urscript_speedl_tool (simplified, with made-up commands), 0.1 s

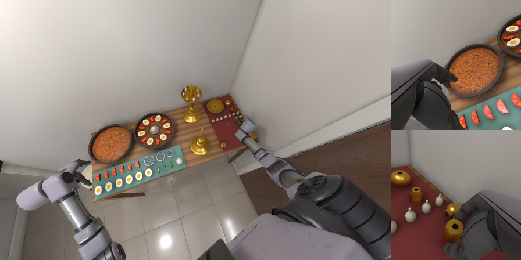R 337 886 482, -26 94 22, 71 3 71, 11, tips 14 28 124, 22 63 125, 5 44 72, -11 40 64, -27 37 58. L -538 681 82, 7 100 -4, 47 -7 -88, 96, tips 15 12 123, 26 -105 124, 5 -106 125, -16 -106 122, -40 -102 103. Base. Camera 1744, 0 90 43, 100 0 0

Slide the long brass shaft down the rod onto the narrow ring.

right: speedl(in_tool([0.007, 0.001, -0.020, 0.00, 0.00, 0.00]), a=5)
right: rq_move(255)
right: set_thumb([0.000, 0.000, 0.000])
right: set_index([0.000, 0.000, 0.000])
right: set_middle([0.000, 0.001, -0.013])
right: set_ring([0.000, 0.000, -0.017])
right: set_little([0.000, 0.000, 0.000])
left: speedl(in_tool([0.000, 0.000, 0.000, 0.00, 0.00, 0.00]), a=5)
left: rq_move(0)
left: set_thumb([0.000, 0.000, 0.000])
left: set_index([0.000, 0.000, 0.000])
left: set_middle([0.000, 0.000, 0.000])
left: set_ring([0.000, 0.000, 0.000])
left: set_little([0.000, 0.000, 0.000])
set_base([0.000, 0.000, 0.00])
